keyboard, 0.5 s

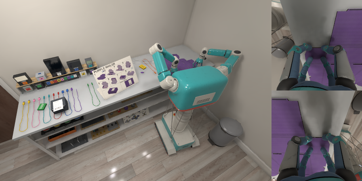R 741 956 1293, -14 99 -6, -31 -10 -94, 36, tips 0 -25 124, 28 0 124, 0 24 123, -24 0 123. L 431 957 1139, 15 99 6, -93 12 34, 36, tips 0 25 123, 26 0 124, 0 -25 123, -25 0 123. Base. Camera 973, 0 73 69, 100 0 0

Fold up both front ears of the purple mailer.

R> d4 s28 index -2 0 -1 L> d4 s29 x1
